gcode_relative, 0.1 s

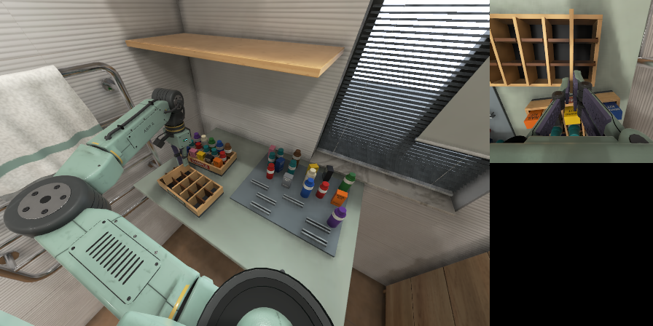R 635 387 93, -7 3 -100, 36 93 0, 4. Base. Camera 235 22 546, 70 19 -69, 26 -96 0

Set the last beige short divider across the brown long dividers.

G91 G1 X-1.1 Y0.2 Z-3.9 A-0.4 B-0.8 C0.0 S0.0
